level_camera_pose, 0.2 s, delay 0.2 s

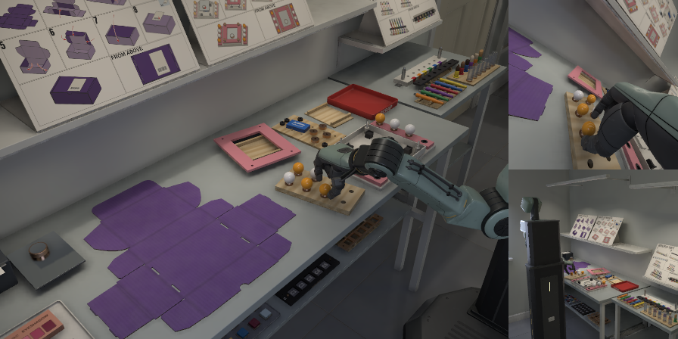R 172 769 1042, -12 96 25, -40 -28 87, 25, tips 19 26 148, 20 87 150, 8 52 89, -13 48 80. Base. Camera 1623, -1 57 82, 100 2 0
R543692511488596525460472587025t500500500i500500500m500500500r500500500 B500500500

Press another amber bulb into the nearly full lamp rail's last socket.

R543695511488596525460472587024t500501500i500499500
